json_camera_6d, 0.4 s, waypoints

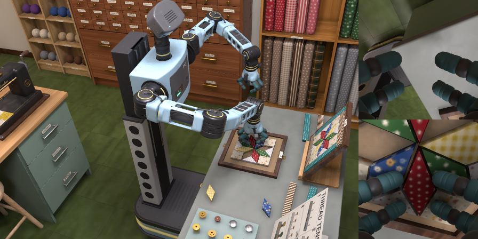R 345 107 1739, 9 76 64, -100 8 5, 26, tips 19 -22 109, 19 21 109, -19 21 109, -19 -21 109. L 371 -152 1932, 9 76 64, 70 41 -58, 30, tips 19 23 109, 19 -23 109, -19 -23 109, -19 24 110. Base. Camera 1250, -10 -76 -64
{"right": {"position": [0.345, 0.107, 1.739], "rotation": [0.014, 0.646, -0.764, -0.995, 0.081, 0.051], "gripper": 0.026, "thumb": [0.019, -0.022, 0.109], "index": [0.019, 0.021, 0.109], "middle": [-0.019, 0.021, 0.109], "ring": [-0.019, -0.021, 0.109]}, "left": {"position": [0.371, -0.152, 1.932], "rotation": [0.703, -0.508, 0.497, 0.705, 0.406, -0.582], "gripper": 0.030, "thumb": [0.019, 0.023, 0.109], "index": [0.019, -0.023, 0.109], "middle": [-0.019, -0.023, 0.109], "ring": [-0.019, 0.024, 0.110]}, "base": [0.000, 0.000, 0.000]}

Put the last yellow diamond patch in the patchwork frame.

{"right": {"position": [0.344, 0.104, 1.736], "rotation": [0.014, 0.646, -0.764, -0.995, 0.081, 0.051], "gripper": 0.029, "thumb": [0.019, -0.023, 0.109], "index": [0.019, 0.023, 0.109], "middle": [-0.019, 0.023, 0.109], "ring": [-0.019, -0.022, 0.109]}, "left": {"position": [0.371, -0.152, 1.932], "rotation": [0.703, -0.509, 0.496, 0.705, 0.406, -0.581], "gripper": 0.030, "thumb": [0.019, 0.023, 0.109], "index": [0.019, -0.024, 0.109], "middle": [-0.019, -0.023, 0.109], "ring": [-0.019, 0.024, 0.109]}, "base": [0.000, 0.000, 0.000]}
